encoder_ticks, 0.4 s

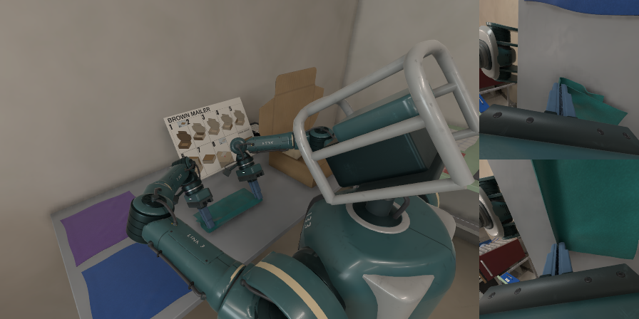R joints 92 24 -99 71 -59 106 -41, 445 -132 25, -56 3 -83, 83 -1 -56, 2. L joints 99 15 -113 64 -47 100 -45, 453 90 26, -56 -3 -83, 83 -1 -56, 2. Torso joints 267. Base. Camera -52 391 624, 65 -56 -52, -66 -75 -2
3099,2326,923,2852,1376,3249,1582,2,3179,2218,766,2781,1509,3180,1532,2,267,0,0,2048

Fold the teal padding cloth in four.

3093,2328,923,2856,1382,3252,1586,2,3175,2220,766,2786,1514,3185,1537,2,266,0,0,2048
